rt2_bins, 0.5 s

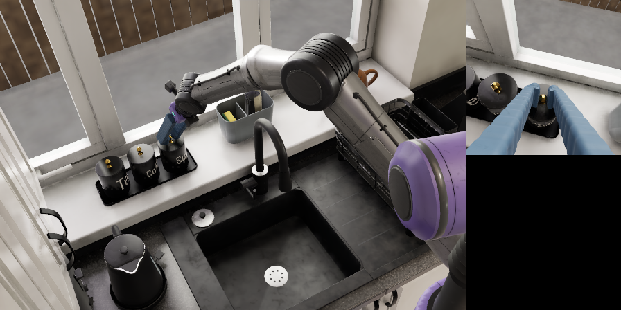R 997 377 154, 57 9 -82, 14 -99 -1, 16. Camera -237 663 1364, 63 -26 -73, -45 -89 -7

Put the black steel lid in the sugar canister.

0 126 128 133 128 128 128 204
